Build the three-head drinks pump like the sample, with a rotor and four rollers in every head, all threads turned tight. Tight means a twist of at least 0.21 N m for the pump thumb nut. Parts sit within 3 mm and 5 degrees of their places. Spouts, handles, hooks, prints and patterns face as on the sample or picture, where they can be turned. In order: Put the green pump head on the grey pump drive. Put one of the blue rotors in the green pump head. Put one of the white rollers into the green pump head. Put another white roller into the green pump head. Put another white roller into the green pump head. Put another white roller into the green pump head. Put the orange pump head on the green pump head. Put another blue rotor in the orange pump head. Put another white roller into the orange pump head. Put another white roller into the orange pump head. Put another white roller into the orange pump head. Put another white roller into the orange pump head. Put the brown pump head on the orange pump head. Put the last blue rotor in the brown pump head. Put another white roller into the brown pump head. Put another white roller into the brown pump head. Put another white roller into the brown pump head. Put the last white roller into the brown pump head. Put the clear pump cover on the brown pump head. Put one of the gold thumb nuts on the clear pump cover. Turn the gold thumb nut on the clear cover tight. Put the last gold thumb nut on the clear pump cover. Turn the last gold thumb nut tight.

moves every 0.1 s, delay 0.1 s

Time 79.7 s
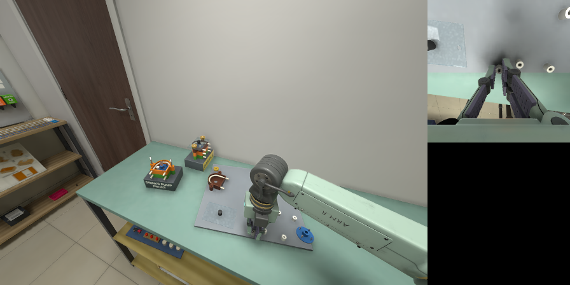C531 R533620312500600500598500480011e597568249

hold
R499490501500499500500
R496479503500497500500
R484474510500493500500
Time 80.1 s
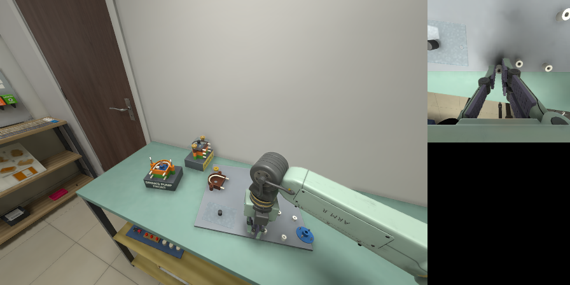C531 R533617313500600500598500481011e596568249

R472473519500489500500
R464475526500487500500
R460476528500486500500
R459479528500486500500
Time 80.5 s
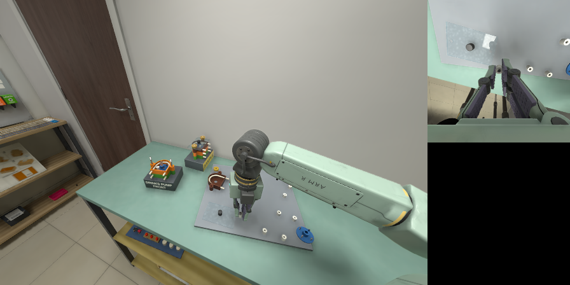C531 R521606321500600500600500498011e592559264

R459480528500486500500
R459482528501486500500e473490548
R459483529501486501500
R458484530500486501500
